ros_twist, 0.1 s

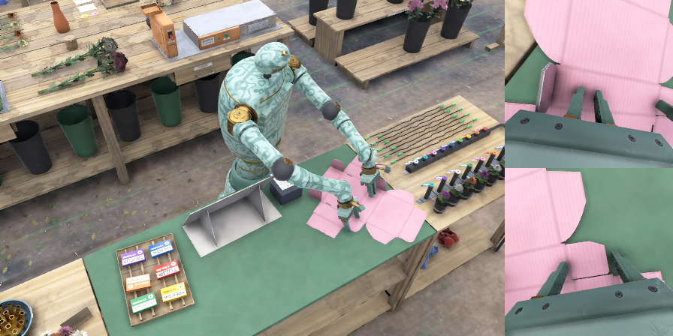R 658 -234 17, 38 2 -92, -7 -100 -5, 80. L 676 -26 19, 36 -17 -92, -13 -98 13, 20. Base. Camera 855 -1460 1632, -35 59 -73, 87 50 -1

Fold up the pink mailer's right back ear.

right_twist: {linear: {x: 0.002, y: 0.038, z: 0.000}, angular: {x: 0.00, y: 0.00, z: 0.00}}
right_gripper: {position: 0.080}
left_twist: {linear: {x: -0.007, y: -0.007, z: -0.003}, angular: {x: 0.00, y: 0.00, z: 0.00}}
left_gripper: {position: 0.020}
cmd_vel: {linear: {x: 0.000, y: 0.000}, angular: {z: 0.00}}
